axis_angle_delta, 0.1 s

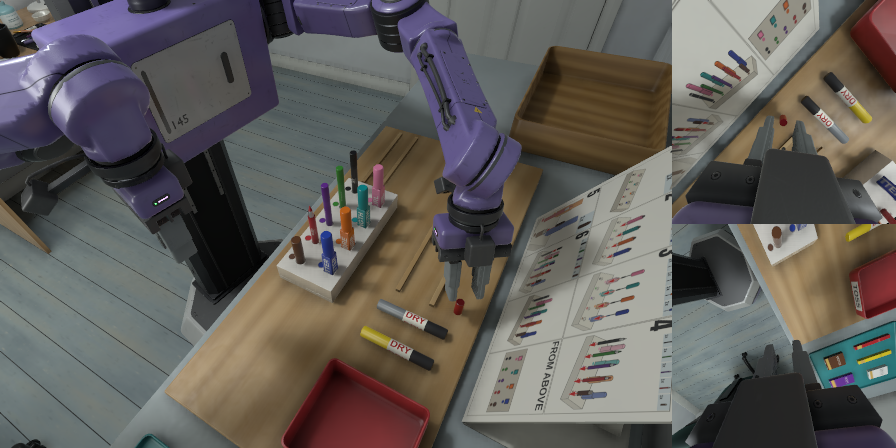R 384 -226 227, 0 0 -100, 100 -6 0, 25. L 661 39 78, 18 -18 -97, -71 -71 0, 29. Base. Camera 773 -312 610, -49 46 -74, 74 67 -7

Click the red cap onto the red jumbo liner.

right position: 0.0 0.0 0.0
left position: 0.0 0.0 -0.1; rotation: -0.44 -0.90 -0.07 0.2
base: 0.0 0.0 0.0
